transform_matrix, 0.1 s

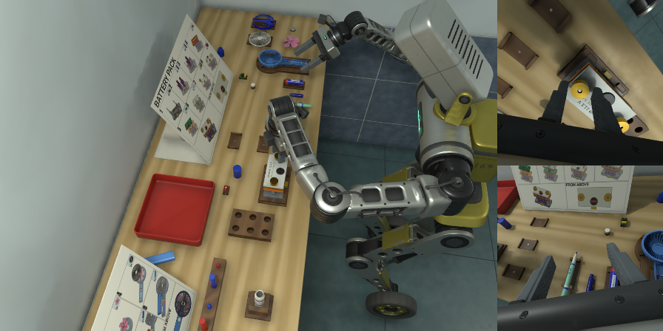R 458 -300 171, 76 31 -57, 38 -93 0, 72. L 486 56 111, -1 0 -100, -53 85 0, 33. Base. Camera 428 859 1224, 10 -55 -83, -99 -17 -1
right matrix: 0.531 0.376 0.759 0.458 0.216 -0.926 0.308 -0.300 0.819 0.001 -0.573 0.171; gripper: 0.072
left matrix: -0.851 -0.526 -0.007 0.486 -0.526 0.851 0.000 0.056 0.006 0.003 -1.000 0.111; gripper: 0.033
base: 0.000 0.000 0.000

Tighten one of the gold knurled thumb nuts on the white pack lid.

right matrix: 0.531 0.376 0.760 0.458 0.217 -0.926 0.308 -0.300 0.820 0.001 -0.573 0.171
left matrix: -0.523 -0.852 -0.005 0.486 -0.852 0.523 -0.003 0.056 0.005 0.003 -1.000 0.113
